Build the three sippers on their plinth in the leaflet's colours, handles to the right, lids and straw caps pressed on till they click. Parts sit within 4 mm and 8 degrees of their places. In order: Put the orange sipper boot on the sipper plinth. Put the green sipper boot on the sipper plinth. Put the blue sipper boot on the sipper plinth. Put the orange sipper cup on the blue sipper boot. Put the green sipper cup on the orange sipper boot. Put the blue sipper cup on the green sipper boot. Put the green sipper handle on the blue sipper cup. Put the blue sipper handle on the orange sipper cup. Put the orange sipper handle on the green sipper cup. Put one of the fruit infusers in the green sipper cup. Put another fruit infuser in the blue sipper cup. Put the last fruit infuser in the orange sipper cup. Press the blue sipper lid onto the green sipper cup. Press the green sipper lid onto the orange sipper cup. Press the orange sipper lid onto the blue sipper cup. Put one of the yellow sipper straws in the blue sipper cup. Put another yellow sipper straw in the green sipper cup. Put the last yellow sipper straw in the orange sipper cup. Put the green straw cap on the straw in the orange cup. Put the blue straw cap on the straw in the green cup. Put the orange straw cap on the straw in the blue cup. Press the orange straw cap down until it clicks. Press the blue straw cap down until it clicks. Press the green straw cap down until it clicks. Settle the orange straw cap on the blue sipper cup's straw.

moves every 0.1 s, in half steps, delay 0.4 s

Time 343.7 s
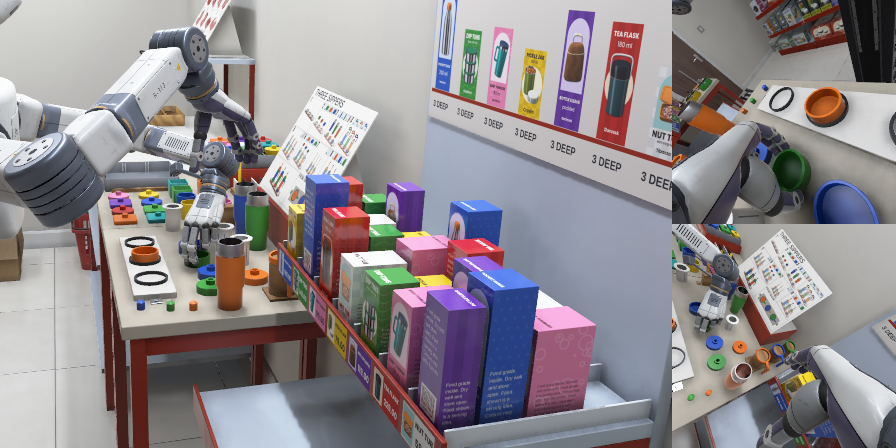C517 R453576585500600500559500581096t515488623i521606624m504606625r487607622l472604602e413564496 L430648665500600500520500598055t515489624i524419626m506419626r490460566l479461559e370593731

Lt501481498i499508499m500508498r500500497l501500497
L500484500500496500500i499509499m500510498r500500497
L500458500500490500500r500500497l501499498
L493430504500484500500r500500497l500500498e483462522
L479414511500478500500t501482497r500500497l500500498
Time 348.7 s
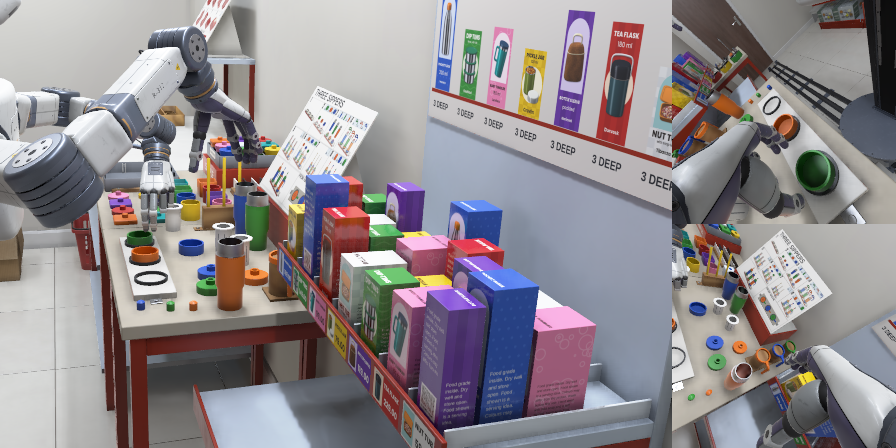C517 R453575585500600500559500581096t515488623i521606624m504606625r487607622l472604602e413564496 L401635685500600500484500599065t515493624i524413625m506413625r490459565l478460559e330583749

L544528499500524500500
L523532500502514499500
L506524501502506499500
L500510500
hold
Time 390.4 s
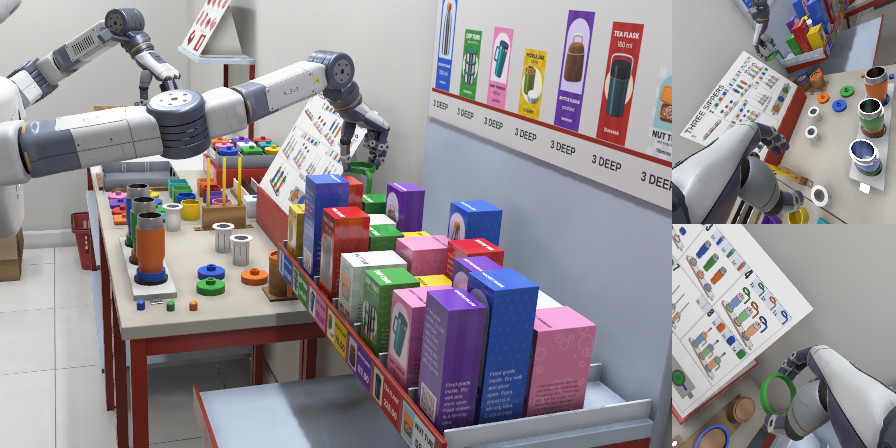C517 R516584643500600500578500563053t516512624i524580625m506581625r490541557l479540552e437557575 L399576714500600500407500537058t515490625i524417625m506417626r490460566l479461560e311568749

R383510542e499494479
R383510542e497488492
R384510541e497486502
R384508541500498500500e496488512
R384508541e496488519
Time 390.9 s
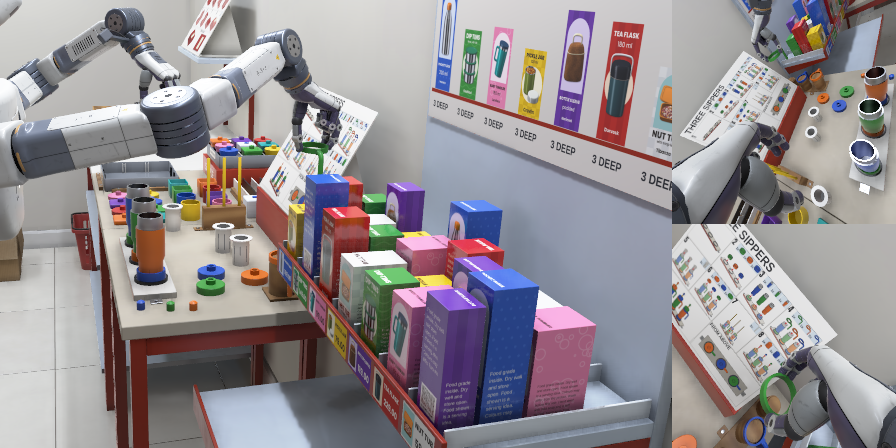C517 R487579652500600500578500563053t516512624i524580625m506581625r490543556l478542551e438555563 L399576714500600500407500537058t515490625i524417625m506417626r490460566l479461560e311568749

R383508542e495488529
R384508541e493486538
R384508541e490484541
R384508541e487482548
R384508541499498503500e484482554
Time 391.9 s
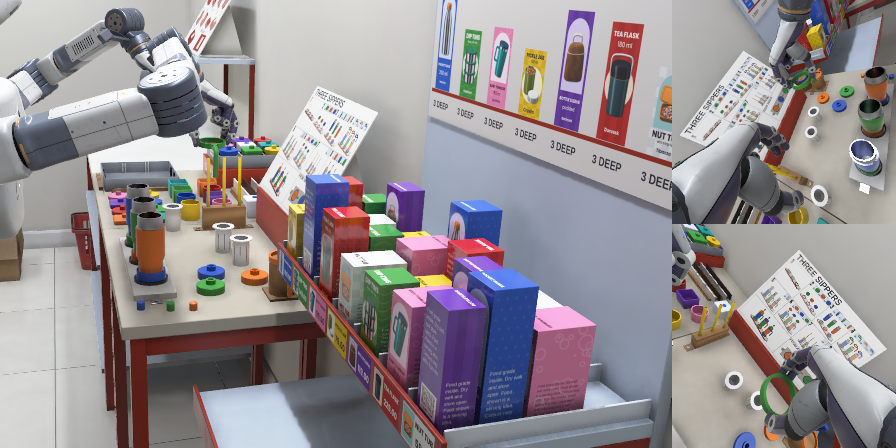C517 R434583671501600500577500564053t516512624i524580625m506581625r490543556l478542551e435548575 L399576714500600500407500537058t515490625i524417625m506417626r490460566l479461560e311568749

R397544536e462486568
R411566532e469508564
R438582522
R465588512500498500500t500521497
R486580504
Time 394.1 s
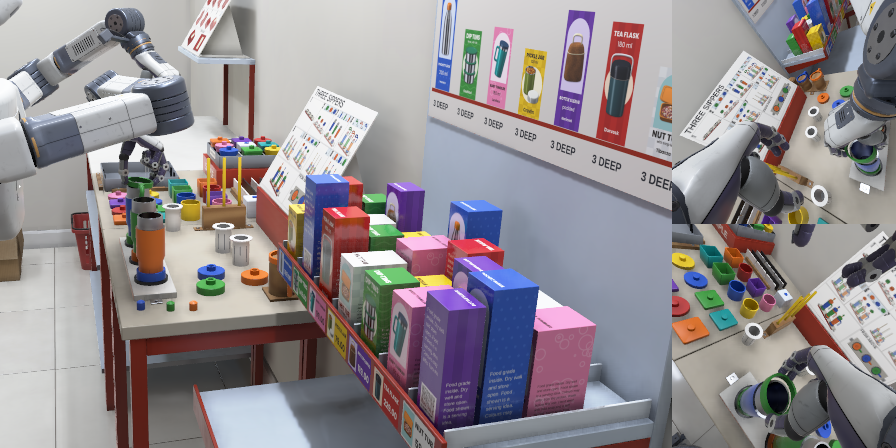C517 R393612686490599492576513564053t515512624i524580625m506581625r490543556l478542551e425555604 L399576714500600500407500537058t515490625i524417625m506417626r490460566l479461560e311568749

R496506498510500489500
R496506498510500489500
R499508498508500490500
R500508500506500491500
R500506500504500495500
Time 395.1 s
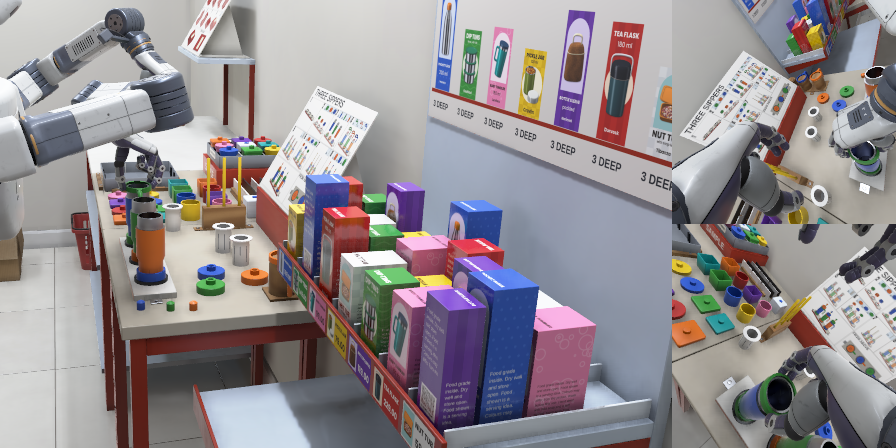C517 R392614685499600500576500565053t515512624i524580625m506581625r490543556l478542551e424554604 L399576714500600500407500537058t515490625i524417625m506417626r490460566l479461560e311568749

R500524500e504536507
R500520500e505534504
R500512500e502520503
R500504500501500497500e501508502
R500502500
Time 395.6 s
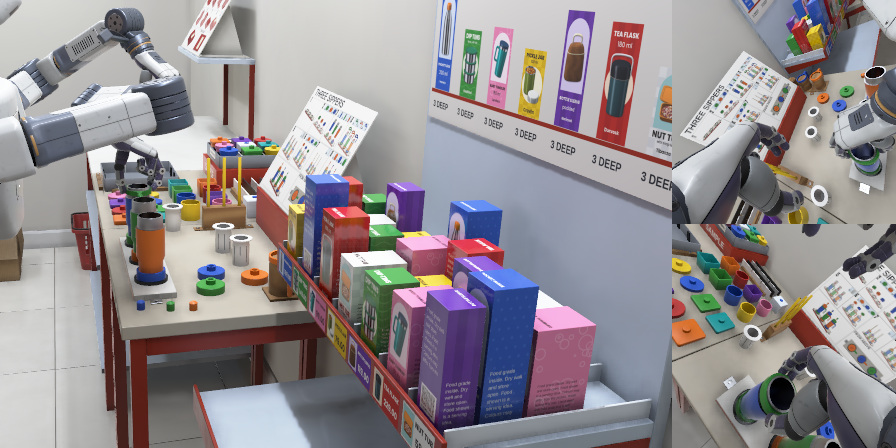C517 R392616685499600500576500565053t515512624i524580625m506581625r490543556l478542551e425555604 L399576714500600500407500537058t515490625i524417625m506417626r490460566l479461560e311568749

hold
hold
Rt501511499i499495499m500494499
Rt501500500i500500501m500499500
Rt500498500i500502500m500502500
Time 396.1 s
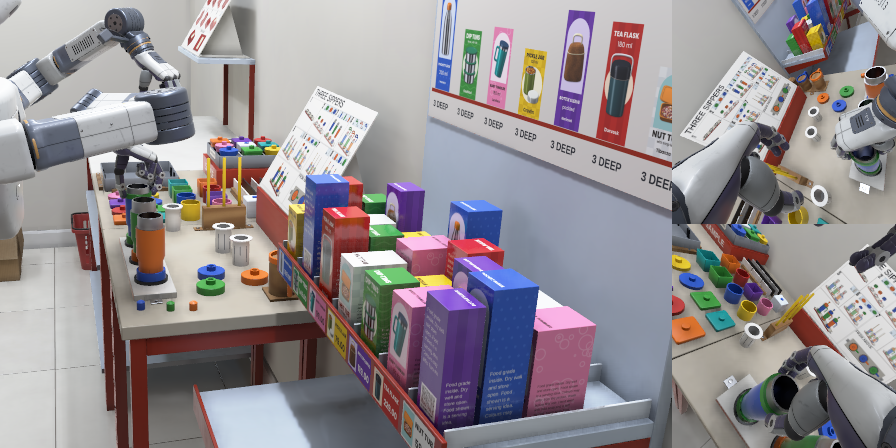C517 R392618685501600500576499565053t515512624i524580625m506581625r490543556l478542551e425560605 L399576714500600500407500537058t515490625i524417625m506417626r490460566l479461560e311568749

Rt500496500i500504500m500504500
Rt500494500i500507499m500507500r500499502l500499501
Rt500496500r500497503l501497503
Ri500503500m500503500r500498506l501498505
Rr500499504
R500482500t500501500r500500503l500500502
R500452500r500500502l500500502
R518434491r500500502
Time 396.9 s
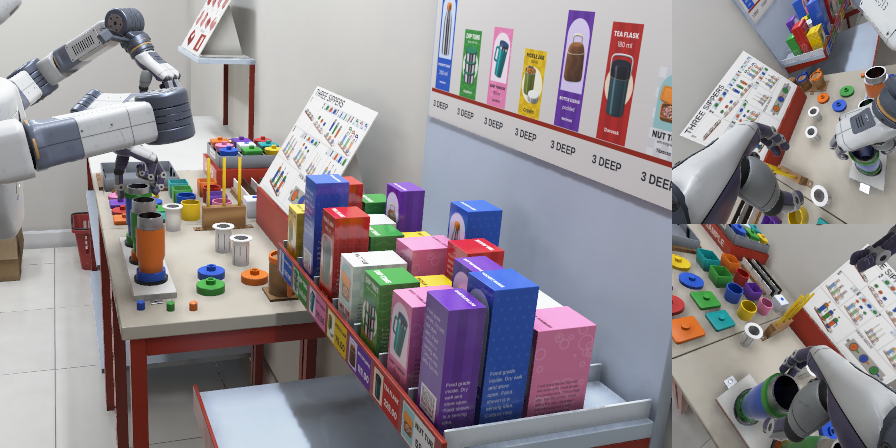C517 R392619685501600500576499565068t515505624i524588625m506588626r490540558l478539553e425560605 L399576714500600500407500537058t515490625i524417625m506417626r490460566l479461560e311568749

R547438478r500500502
R580458462498498501500r500500502l501500502
R598476453499496503500r500500502e543494410
R607490448501496502500
R607494448500496500500l500500501
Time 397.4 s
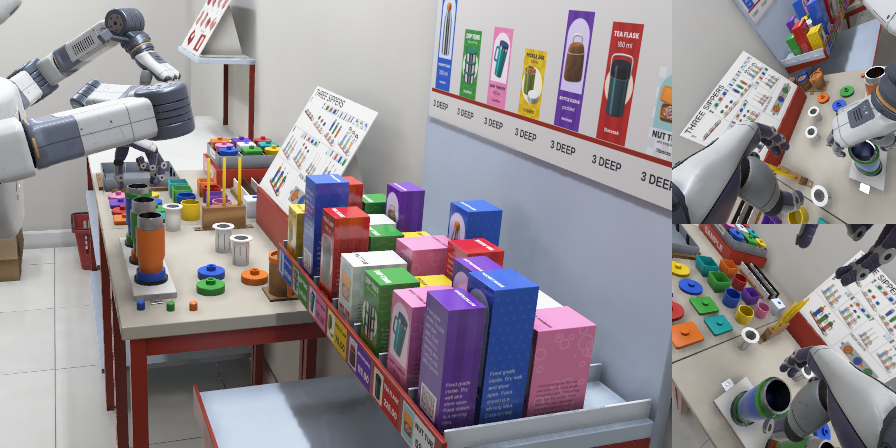C517 R394610685501600500576499565067t515506624i524588625m506588626r490540563l478539557e427556601 L399576714500600500407500537058t515490625i524417625m506417626r490460566l479461560e311568749

R605496449499496498500
R606496451499496498500
R608496450500496500500
R609496448e513512419
R607496448500496500500e507506425
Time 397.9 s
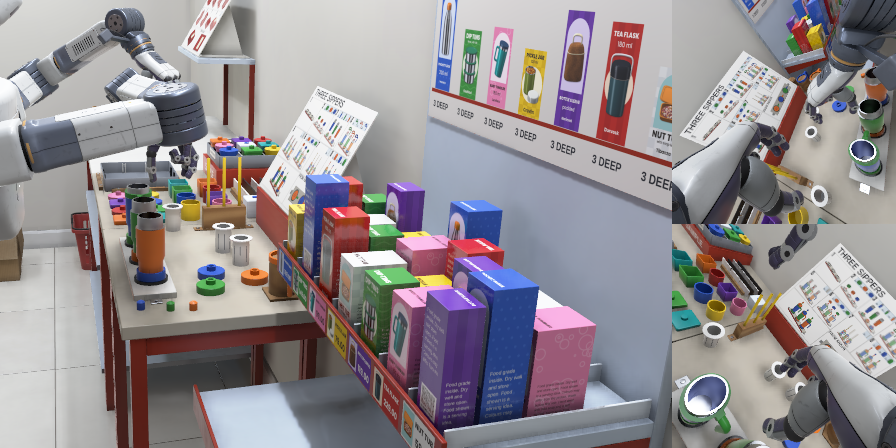C517 R415605674500600501575500567067t515506624i524588625m506588626r490540566l479539559e435556583 L399576714500600500407500537058t515490625i524417625m506417626r490460566l479461560e311568749

R605494449
R605494449500496500500
R605494449500496500500
R608496450
R608496450499498498500
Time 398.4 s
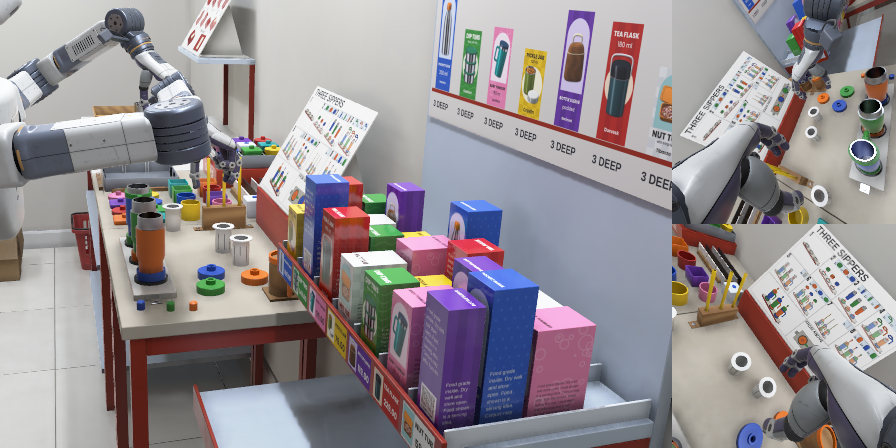C517 R441604662500600500572500569067t515506624i524588625m506588626r490540566l479539560e439559563 L399576714500600500407500537058t515490625i524417625m506417626r490460566l479461560e311568749

R607496448500496500500
R605494449e498506473
R605502449502496499500
R606510451
R598532453499496498500
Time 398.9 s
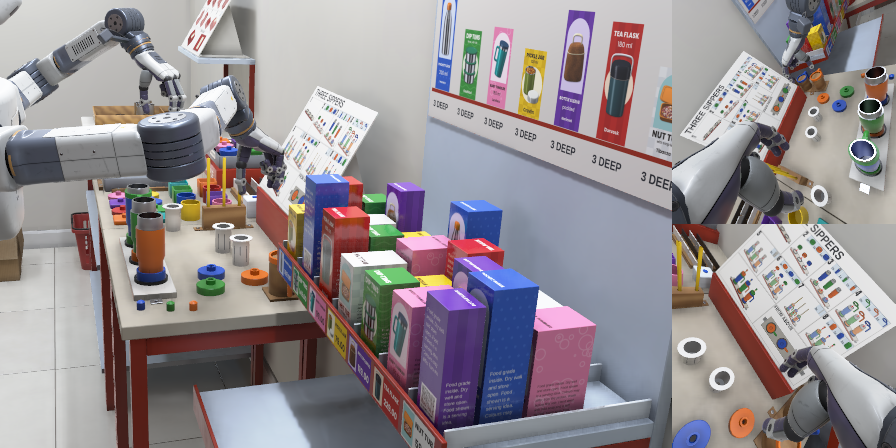C517 R467603650500600500570500571067t515506624i524588625m506588626r490540566l479539560e439563550 L399576714500600500407500537058t515490625i524417625m506417626r490460566l479461560e311568749

R585556459
R562578471500496500500
R536586482
R515578493e500532496
R503566498499498498500
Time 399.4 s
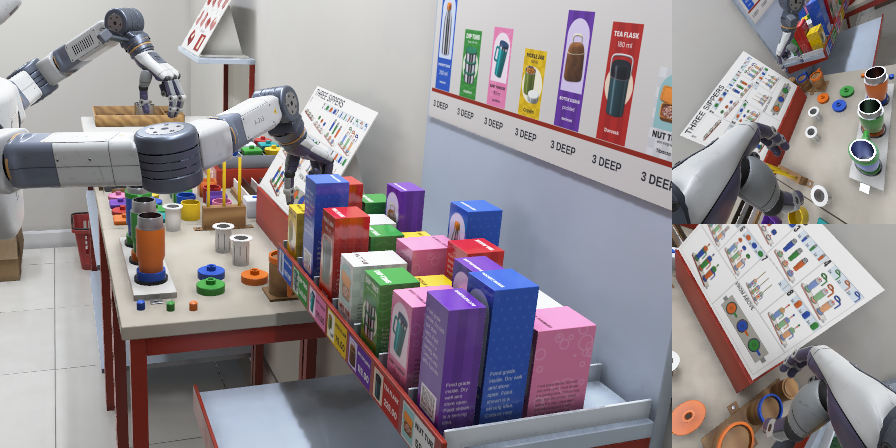C517 R492605637500600500568500573067t515506624i524588625m506588626r490540566l479539560e439567546 L399576714500600500407500537058t515490625i524417625m506417626r490460566l479461560e311568749

R500544500
hold
hold
R500500500
hold
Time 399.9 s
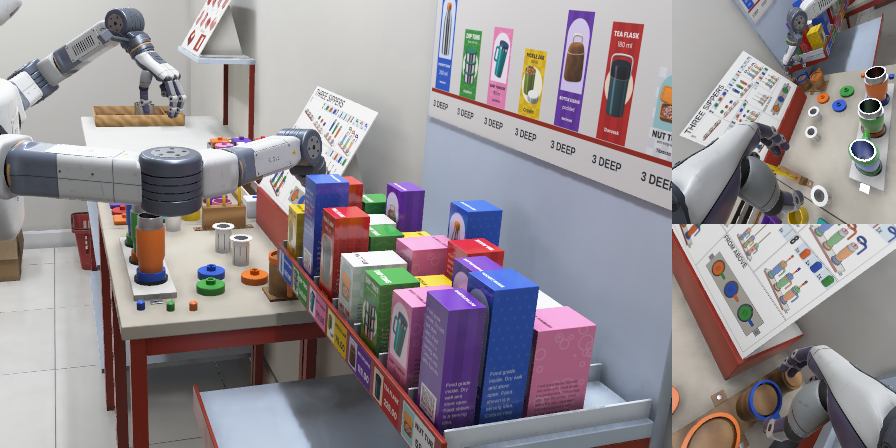C517 R501623633500600500566500575067t515506624i524588625m506588626r490540566l479539560e440576546 L399576714500600500407500537058t515490625i524417625m506417626r490460566l479461560e311569749

R500502500
R498512501
R496522500
R497530499
R499528498
R500518500
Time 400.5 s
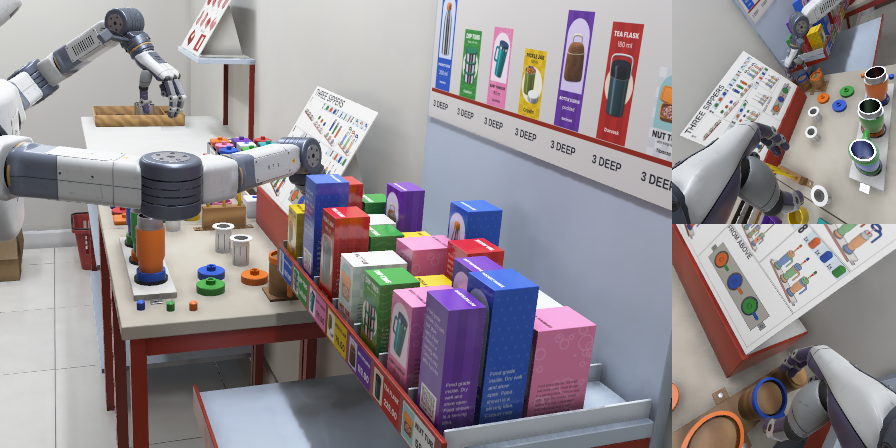C517 R501626633500600500566500575067t515506624i524588625m506588626r490540566l479539560e440577546 L399576714500600500407500537058t515490625i524417625m506417626r490460566l479461560e311569749

hold
R500500500
hold
hold
Rt500505500i500495500m500495500
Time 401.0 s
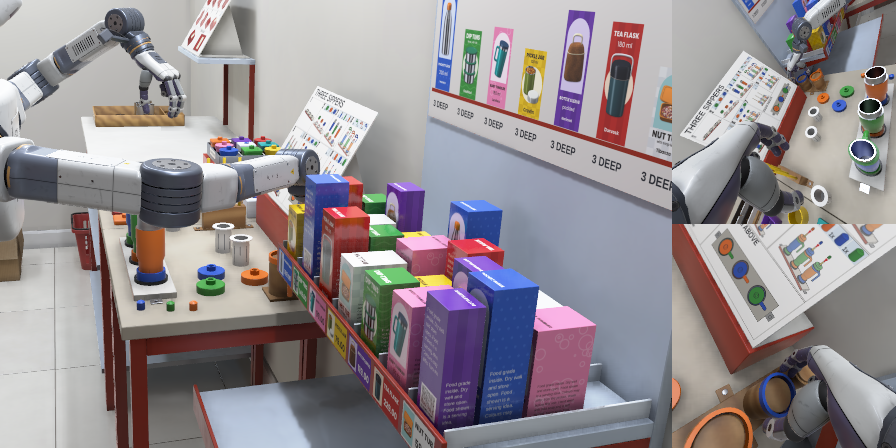C517 R500632633500600500566500575067t515506624i524588625m506588626r490540566l479539560e440580546 L399576714500600500407500537058t515490625i524417625m506417626r490460566l479461560e311569749

hold
Rt500505500i500495500m500495500
Rt500505500i500495500m500495500
Rt500499500i500495500m500495500
Rt499500500i500499500m500499500
Rt500509500i500498500m500498499r500500499l500500499
Rt501519498i499495499m500495498r500500497l501500497
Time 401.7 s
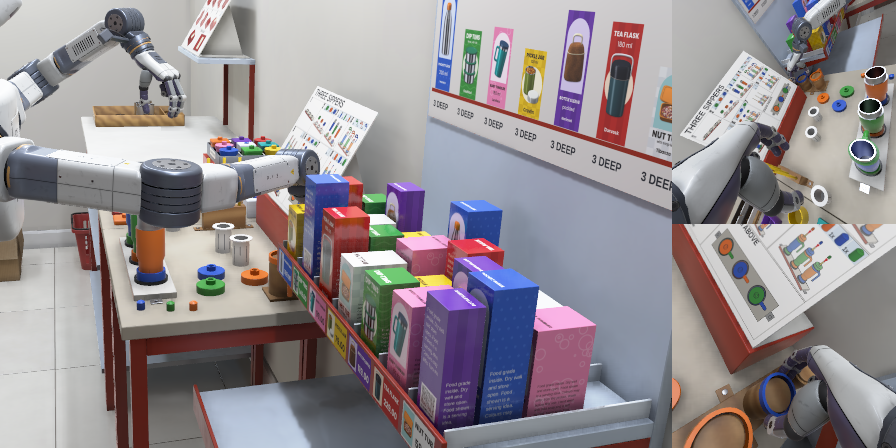C517 R500632633500600500566500575058t515510624i524583625m506584626r490540566l479539560e440580546 L399576714500600500407500537058t515490625i524417625m506417626r490460566l479461560e311569749

Rt502523497i499491499m500491498
Rt501520497i499490499r500500497l501501497
R500484500t501520497i499488499m500488498r500500497l501500497
R498454501l500500498
R491422501r500500497l500500498
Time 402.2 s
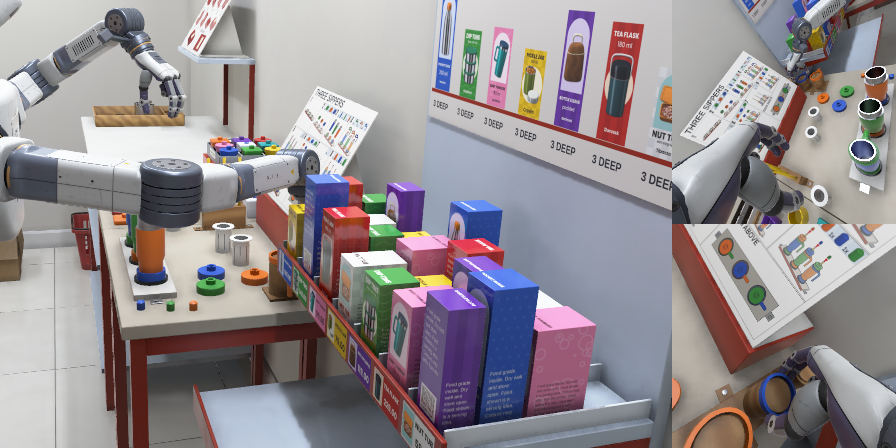C517 R500632633500600500566500575055t515512625i524582625m506582625r490540565l479539558e440580546 L399576714500600500407500537058t515490625i524417625m506417626r490460566l479461560e311569749

R478404499e498454485
R456404497t501521497m500489498r500501497l500501498e496448474 Le500500500
R430420497e491454463
R405448495e489472455
R394468496r500501499l500501499e487478452
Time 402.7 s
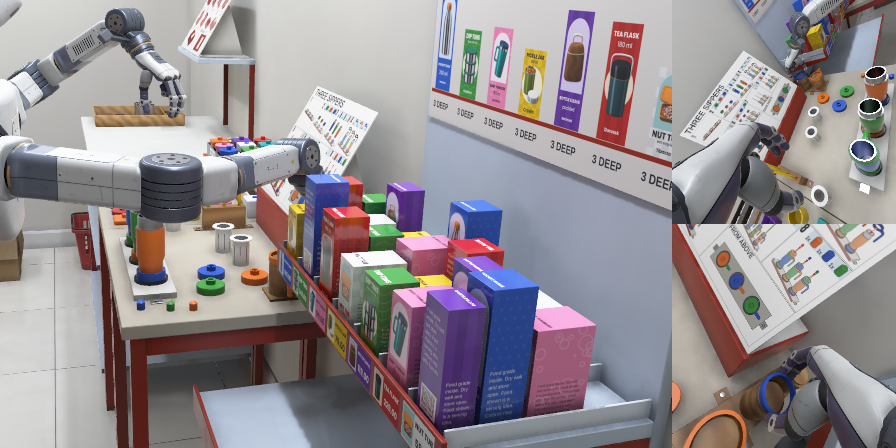C517 R500624633500600500566500575054t515512624i524581625m506581625r490540560l479539554e440577545 L399576714500600500407500537058t515490625i524417625m506417626r490460566l479461560e311569749

R386484495e487484456
R384492495501498502500e487488461
R384496495r499501499l500501499e489494467
R384498495e490492473
R385498496498498501500e493486485
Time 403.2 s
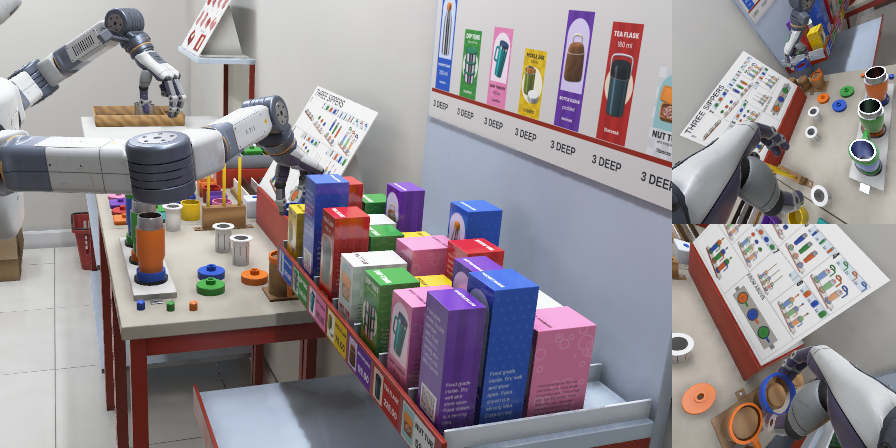C517 R482607632501600500566500575054t515512624i524581625m506581625r490541557l479541552e438568537 L399576714500600500407500537058t515490625i524417625m506417626r490460566l479461560e311569749

R385500496
R385498496
R384496495
R384498495
R386498495e506482525
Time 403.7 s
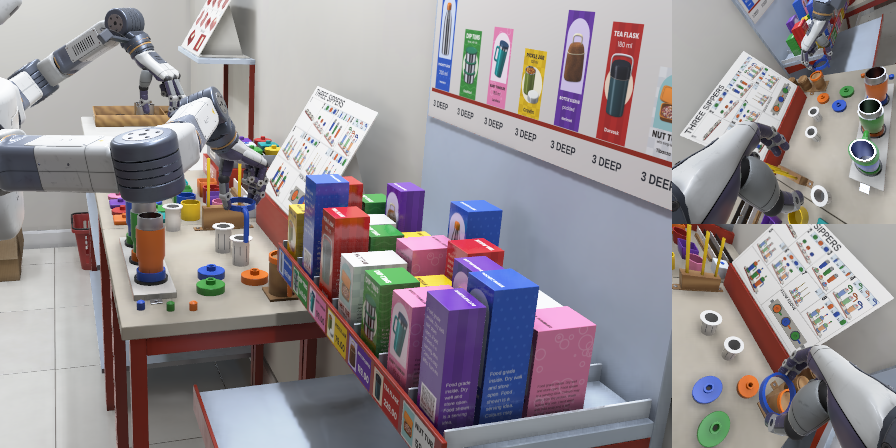C517 R454606631501600500565499576054t515512624i524581625m506581625r490542556l478542551e435565529 L399576714500600500407500537058t515490625i524417625m506417626r490460566l479461560e311569749

R395502497e508478528
R409506498498498501500
R431516498
R460526499
R483526499501500502500
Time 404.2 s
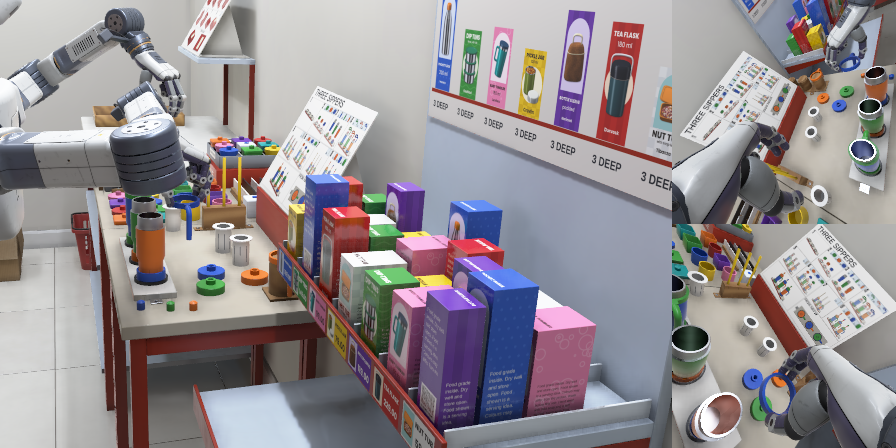C517 R426605630501600500565500576054t515512624i524581625m506581625r490542556l478542551e435562531 L399576714500600500407500537058t515490625i524417625m506417626r490460566l479461560e311569749

R494518499
hold
R500500500
hold
hold
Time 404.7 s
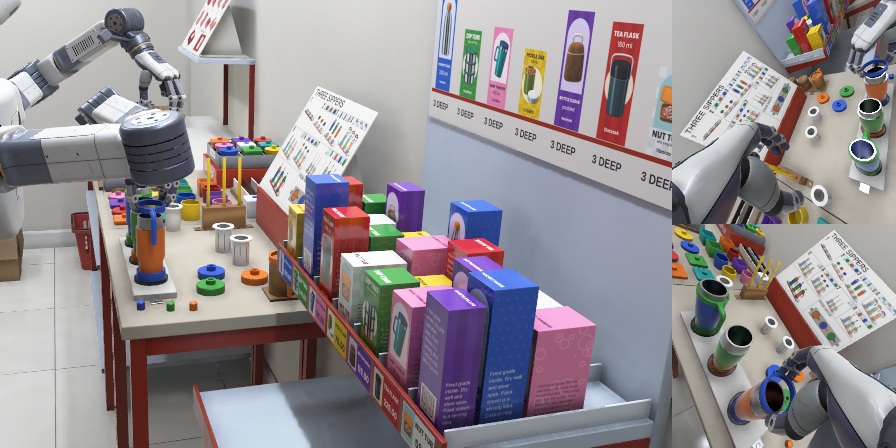C517 R412609629500600500564500576054t515512624i524581625m506581625r490542556l478542551e437561538 L399576714500600500407500537058t515490625i524417625m506417626r490460566l479461560e311569749

hold
R505504504493500507500
R509506506486500511500
R508506509482500513500
R506506506486500511500
hold
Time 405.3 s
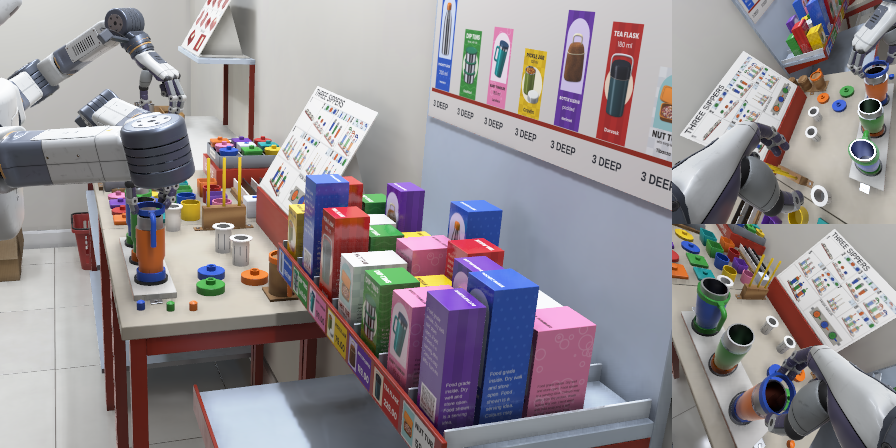C517 R412610629500600500564500576054t515512624i524581625m506581625r490542556l478542551e437562537 L399576714500600500407500537058t515490625i524417625m506417626r490460566l479461560e311569749

R499506498
R497504495
R496502493
R496502493503500498500
R495504496507500493500
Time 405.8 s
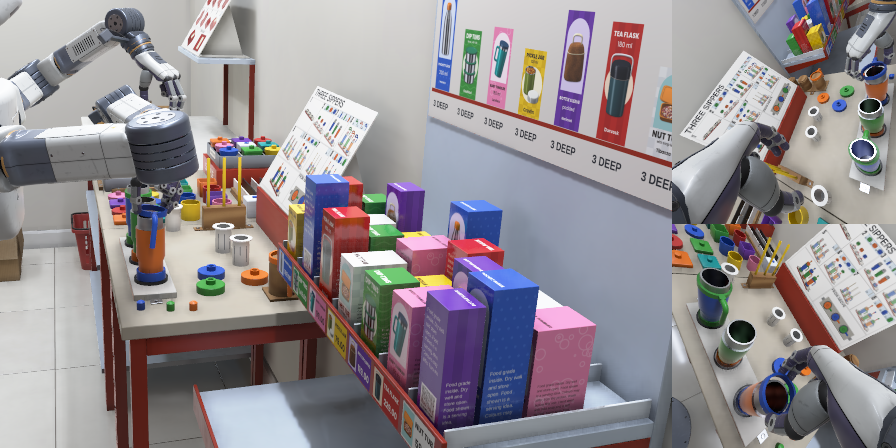C517 R413611630491599489564514576054t515512624i524581625m506581625r490542556l478542551e438561541 L399576714500600500407500537058t515490625i524417625m506417626r490460566l479461560e311569749

R495506496511500491500
R498506497513500490500
R499506498511500491500
R500506500509500492500
R499504503
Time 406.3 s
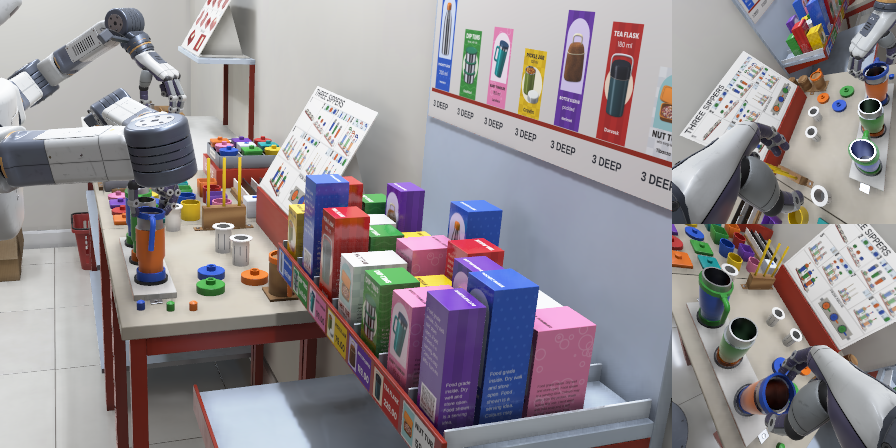C517 R412612629494600493564509576054t515512624i524581625m506581625r490542556l478542551e438562540 L399576714500600500407500537058t515490625i524417625m506417626r490460566l479461560e311569749

Rt502521497m500490498r500501500
hold
hold
R500510500
R502520499e501504497
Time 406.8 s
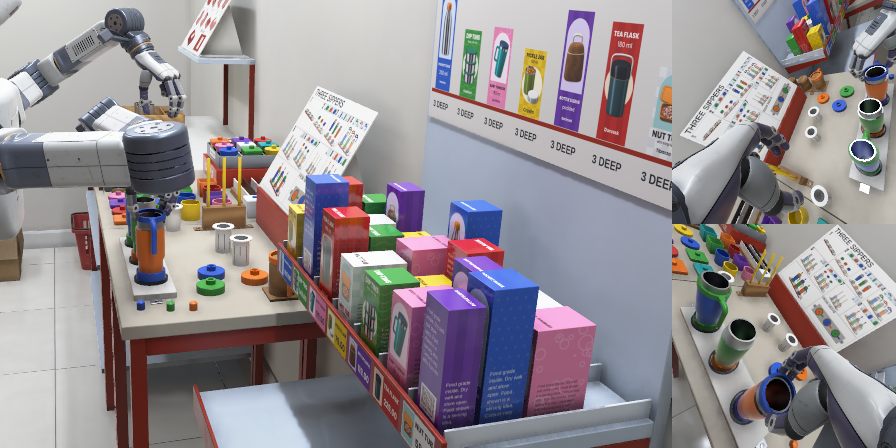C517 R412614629500600500564500576054t515512624i524581625m506581625r490542556l478542551e437564538 L399576714500600500407500537058t515490625i524417625m506417626r490460566l479461560e311569749

R499524498e502512499
R502520499e502512496
R500514500e502508499
hold
hold
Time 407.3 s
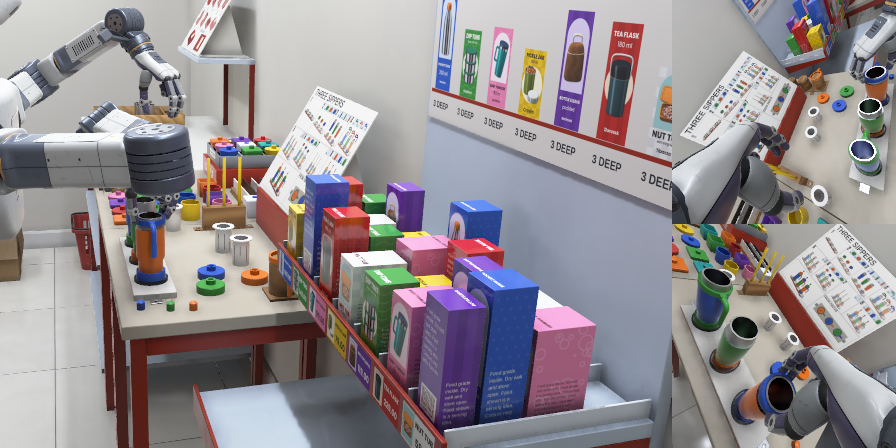C517 R412616629500600500564500576054t516512624i524581625m506581625r490543556l478542551e438565538 L399576714500600500407500537058t515490625i524417625m506417626r490460566l479461560e311569749

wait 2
Rt501511499i499494500m500495499
Rt499500500i500500501m500499500
Rt500498500i500502500m500502500
Rt500496500i500504500m500504500
Rt500494500i500506499m500506500r500499502l500499501
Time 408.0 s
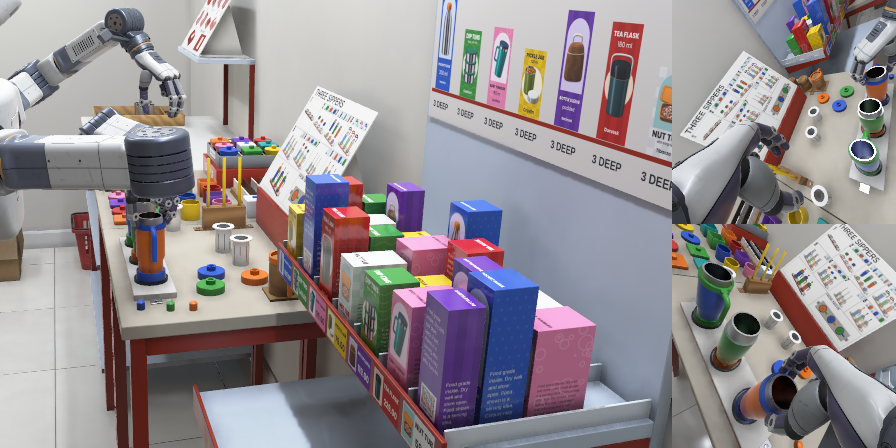C517 R412618629500600500564500576054t516512624i524581625m506581625r490543556l478542551e438566538 L399576714500600500407500537058t515490625i524417625m506417626r490460566l479461560e311569749

Ri500504500m500505500r500498504l501498505
Rt499498500r500499503l500499503
Rr500499506l501499505
R500484500l501499504
R500458500r500499505
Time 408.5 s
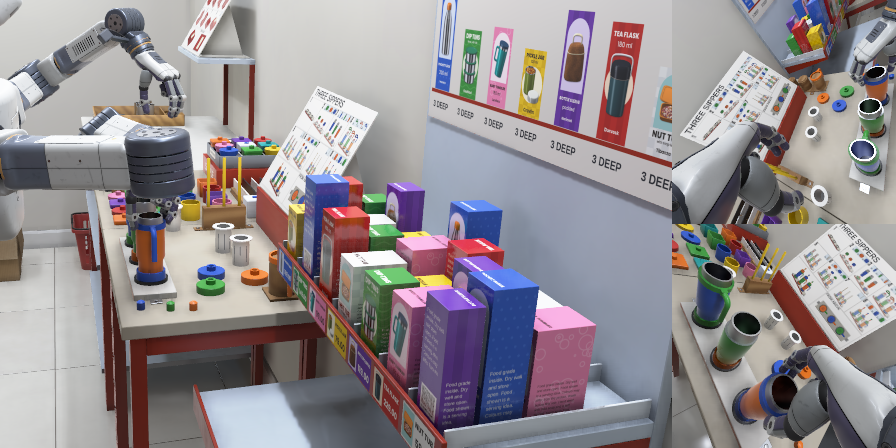C517 R412618629500600500564500576063t516508624i524586626m506585625r490542557l478542551e438566538 L399576714500600500407500537058t515490625i524417625m506417626r490460566l479461560e311569749

R518442498r500500502l500499502
R547450496r500500502
R580474495l500500501
R601500496
R610516495e489520460
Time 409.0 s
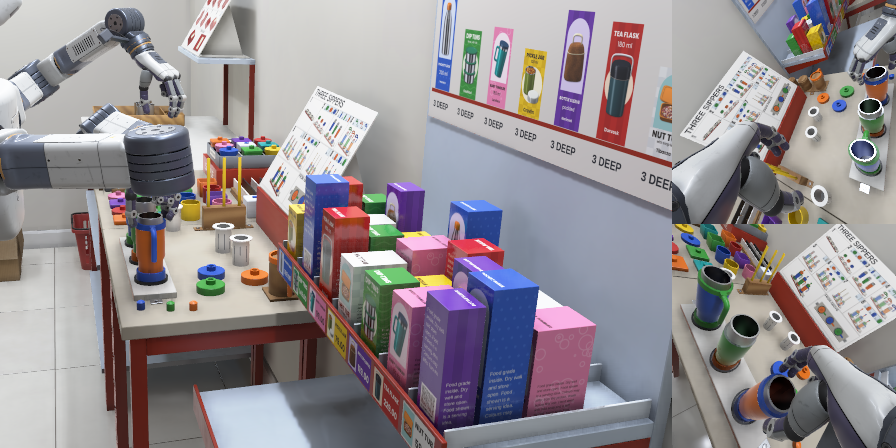C517 R412613629500600500564500576067t515506624i524588626m506588625r490540565l479539558e437563537 L399576714500600500407500537058t515490625i524417625m506417626r490460566l479461560e311569749

R610524495500502500500e492520468
R607522494e493518478
R607524494e496520486
R610522495502502499500
R610522495
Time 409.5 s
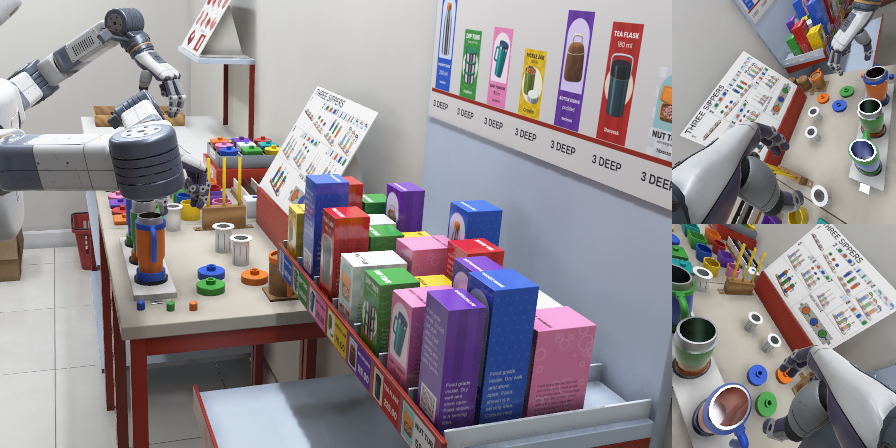C517 R433610628500600500564501577067t515506624i524588626m506588625r490540566l478539559e434565527 L399576714500600500407500537058t515490625i524417625m506417626r490460566l479461560e311569749

R608522496
R608520496
R598524495
R588528494499502498500e507508519
R564534498
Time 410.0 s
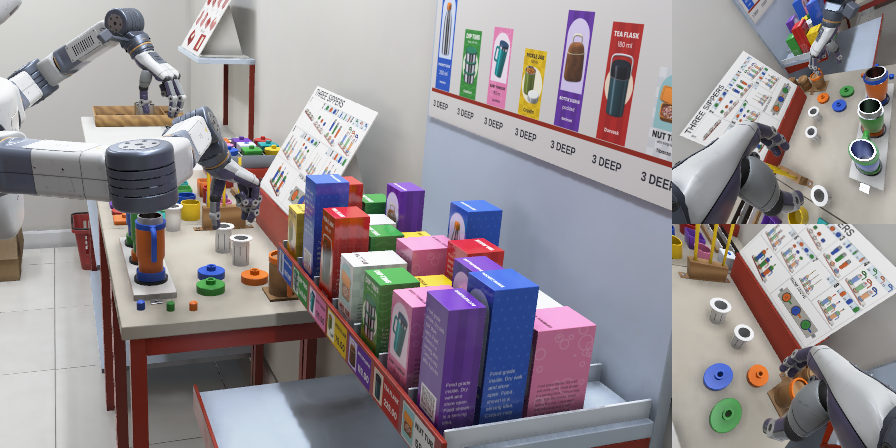C517 R456615627499600500565501576067t515506624i524588626m506588625r490540566l478539559e434569526 L399576714500600500407500537058t515490625i524417625m506417626r490460566l479461560e311569749

R538536500
R514532500
R502518499
hold
hold
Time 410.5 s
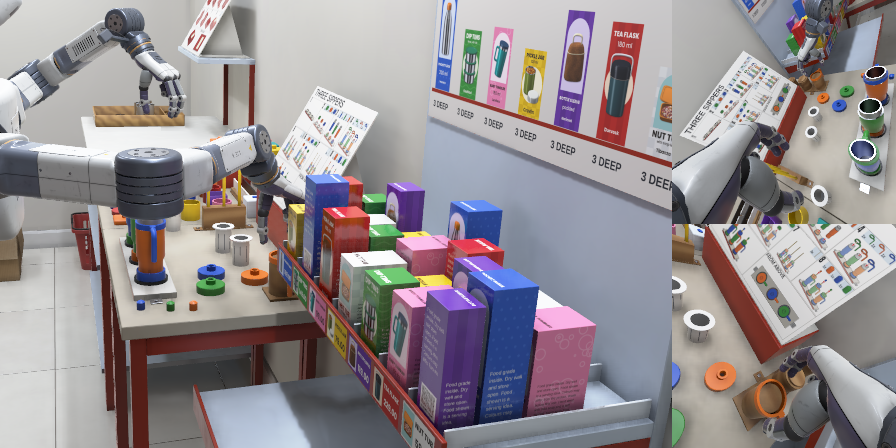C517 R479622626500600499566501575067t515506624i524588626m506588625r490540566l478539559e436572530 L399576714500600500407500537058t515490625i524417625m506417626r490460566l479461560e311569749

hold
R498512501
R497524502
R497530502
R498526501
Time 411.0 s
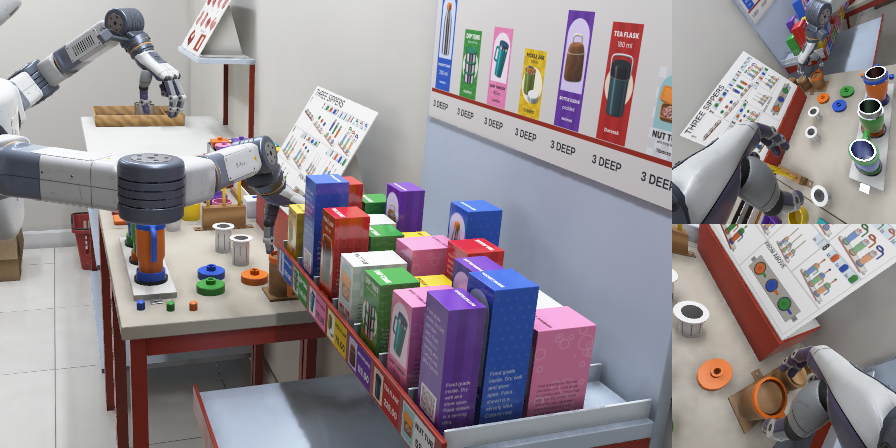C517 R480626626500600499566500575067t515506624i524588626m506588625r490540566l478539559e436574530 L399576714500600500407500537058t515490625i524417625m506417626r490460566l479461560e311569749

R500518500
hold
hold
hold
Rt500505500i500496500m500495500
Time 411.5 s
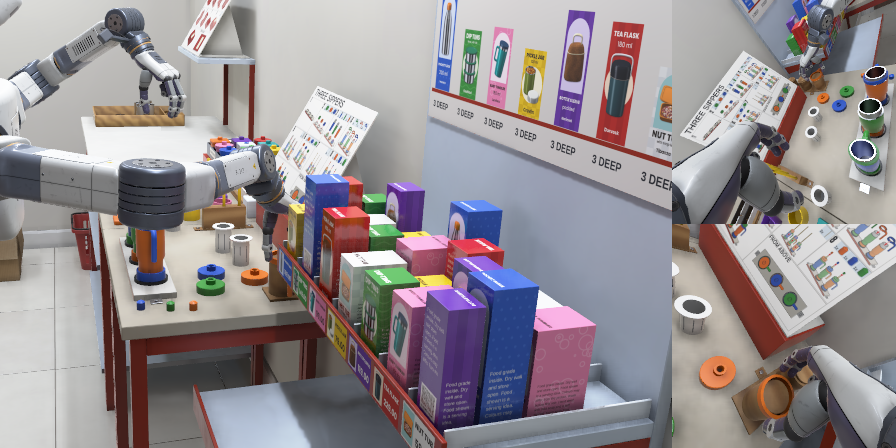C517 R480631626500600500566500575067t515506624i524588626m506588625r490540566l478539559e436577530 L399576714500600500407500537058t515490625i524417625m506417626r490460566l479461560e311569749

hold
Ri500496500m500495500
Rt500504500i500496500m500495500
Rt500504500i500496500m500495500
Rt500499500i500495500m501500500
Rt500499500i499500500m500499500
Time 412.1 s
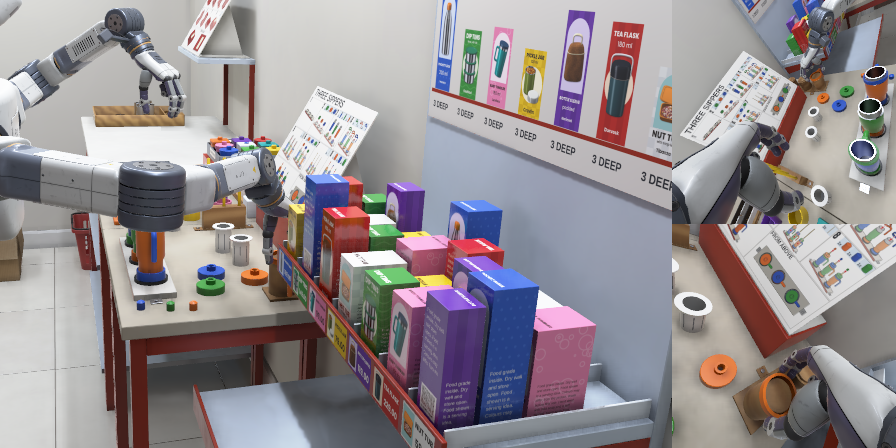C517 R480632626500600499566500575059t515510624i524585626m506584625r490540566l478539559e436577530 L399576714500600500407500537058t515490625i524417625m506417626r490460566l479461560e311569749

Rt500508499i499497499m500496499r500500499
Rt501518498i499494499m500492498r500500497l501500497
Rt501523497i500491499m500490498
R490490504t501521497m500490498r500500497
R471474511t501521497i499489499m500488498r500500497l501500498
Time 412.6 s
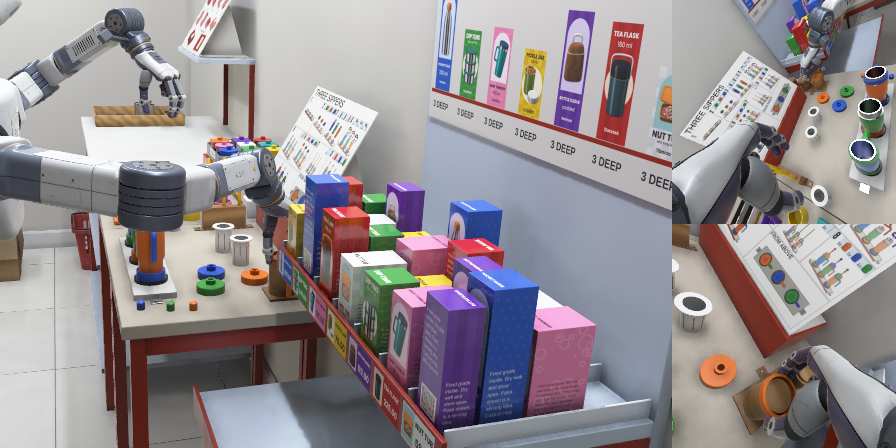C517 R480632626500600499566500575058t515509624i524581626m506582626r490540566l478539559e436577530 L399576714500600500407500537058t515490625i524417625m506417626r490460566l479461560e311569749

R447456521l501501498
R423448531r500500497l500500498
R410446537l500500498e504470510
R406446538r500501497l500500498e505466516
R406448538501498502500e506464525
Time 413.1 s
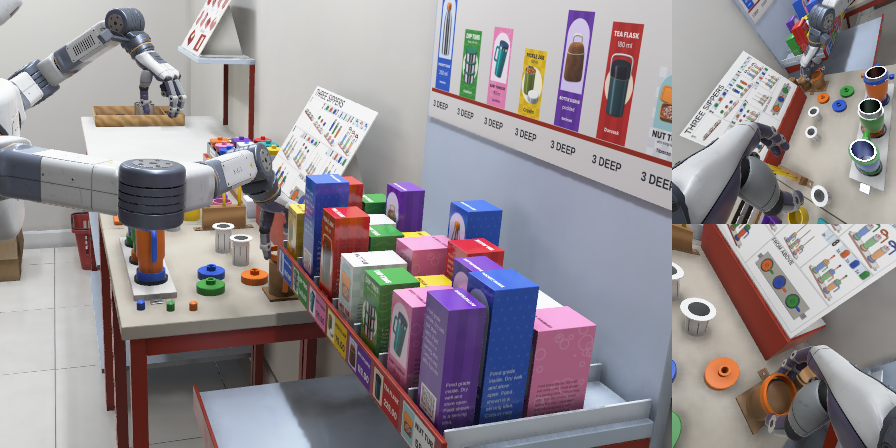C517 R475628628500600500566500575053t515512624i524580625m506581625r490540561l479539555e436575530 L399576714500600500407500537058t515490625i524417625m506417626r490460566l479461560e311569749

R406448538
R406448538r500501498l500501499
R406446538
R404446539
R404446539r499501499l500501499
